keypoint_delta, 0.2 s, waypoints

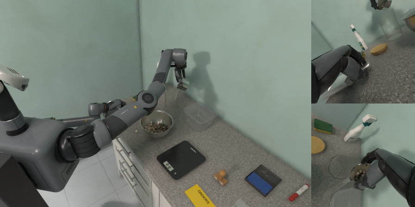R 151 626 1045, 22 96 -15, -3 16 99, 67, tips 17 4 124, 27 84 125, 6 91 125, -16 83 121. L -221 838 1022, 42 85 30, -53 51 -68, 15, tips 17 -30 124, 25 -62 124, 6 -61 124, -14 -58 121. Camera 874, 0 61 80, 100 0 0

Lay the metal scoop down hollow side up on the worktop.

R500499499500503516500499486t501522499i499490499m500488499r500497500 L500501500507494509494507492t500501500i500499500m500499500r500499500
